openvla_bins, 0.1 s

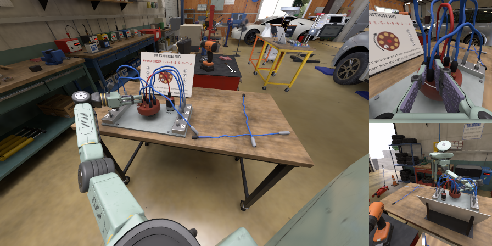R -260 -139 705, 86 -15 49, 48 56 -68, 18. Base. Head -29 41. Camera 1350, 0 -75 -66

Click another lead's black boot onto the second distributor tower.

128 128 128 129 128 128 60 128 128 128 128 128
